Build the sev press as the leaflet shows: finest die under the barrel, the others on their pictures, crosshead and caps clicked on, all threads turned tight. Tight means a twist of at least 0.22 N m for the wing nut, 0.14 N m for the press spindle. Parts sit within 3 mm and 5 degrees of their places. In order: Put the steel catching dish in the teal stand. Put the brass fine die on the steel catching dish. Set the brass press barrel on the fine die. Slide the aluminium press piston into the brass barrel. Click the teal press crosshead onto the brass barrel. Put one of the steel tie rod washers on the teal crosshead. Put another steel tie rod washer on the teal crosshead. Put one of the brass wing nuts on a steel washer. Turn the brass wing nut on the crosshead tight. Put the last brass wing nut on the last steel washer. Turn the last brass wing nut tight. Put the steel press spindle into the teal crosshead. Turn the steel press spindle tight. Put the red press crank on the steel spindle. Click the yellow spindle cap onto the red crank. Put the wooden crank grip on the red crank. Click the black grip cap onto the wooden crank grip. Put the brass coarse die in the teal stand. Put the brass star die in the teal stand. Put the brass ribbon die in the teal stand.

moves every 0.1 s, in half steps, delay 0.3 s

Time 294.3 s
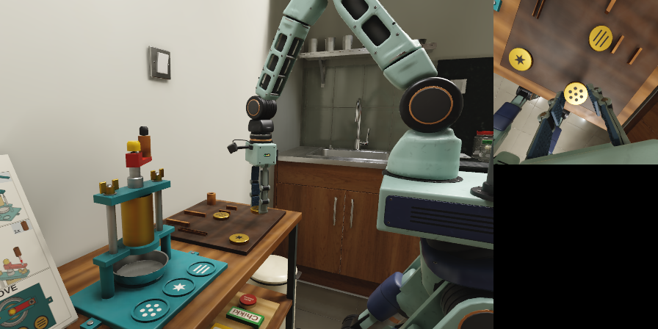C509 R508565460499600502465498594050e546422427

R452492406e489500447
R452492408e487502449
R452492408498502502500
R454494405
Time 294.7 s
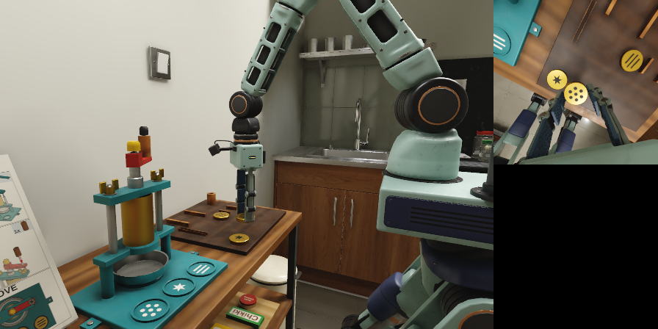C509 R498563439499600502466498594050e543422414

R451494404
R452494406500500500500
R452492408
R452492408
